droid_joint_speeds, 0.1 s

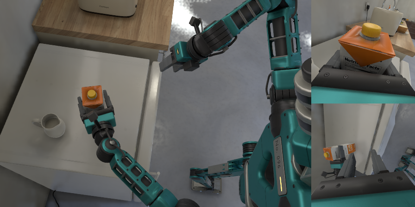R joints -24 123 51 119 -78 79 122, 428 -269 295, 47 -8 -88, -83 -38 -41, 42. L joints 68 -10 -52 35 -71 30 -66, 671 -184 162, 45 -88 -17, -89 -46 -1, 77. Torso joints 176. Camera 469 201 954, -2 -45 -89, -99 -12 8

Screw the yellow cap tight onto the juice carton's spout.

[0.00, 0.00, 0.00, 0.00, 0.00, 0.00, 0.00, 0.55, 0.01, 0.01, -0.01, 0.02, -0.01, 0.00, 0.04, 0.00, 0.000]
